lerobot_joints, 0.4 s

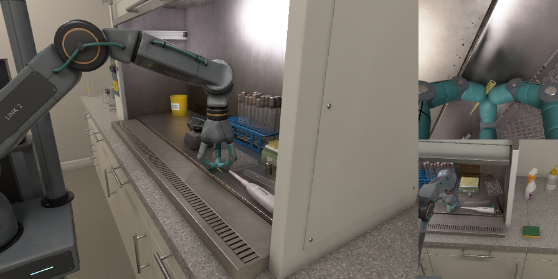R joints -78 42 70 -23 80 -33, 187 582 -1, 0 0 -100, 4 100 0, 2, tips 0 -11 132, 7 5 132, -6 3 132. Torso joints 419. Camera 777 222 323, -82 47 -32, 50 87 -1
{"j1.pos": -77.6, "j2.pos": 42.1, "j3.pos": 69.9, "j4.pos": -22.7, "j5.pos": 80.5, "j6.pos": -33.1, "grip.pos": 1, "thumb_x.pos": 0.0, "thumb_y.pos": -11.3, "thumb_z.pos": 132.4, "index_x.pos": 6.8, "index_y.pos": 5.4, "index_z.pos": 132.3, "middle_x.pos": -6.2, "middle_y.pos": 3.4, "middle_z.pos": 132.1, "t1.pos": 418.9}

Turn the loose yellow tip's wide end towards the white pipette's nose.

{"j1.pos": -78.0, "j2.pos": 41.8, "j3.pos": 68.7, "j4.pos": -24.3, "j5.pos": 82.4, "j6.pos": -7.4, "grip.pos": 0, "thumb_x.pos": 0.0, "thumb_y.pos": -7.1, "thumb_z.pos": 130.4, "index_x.pos": 3.5, "index_y.pos": 2.3, "index_z.pos": 129.7, "middle_x.pos": -2.9, "middle_y.pos": 1.9, "middle_z.pos": 129.5, "t1.pos": 418.9}
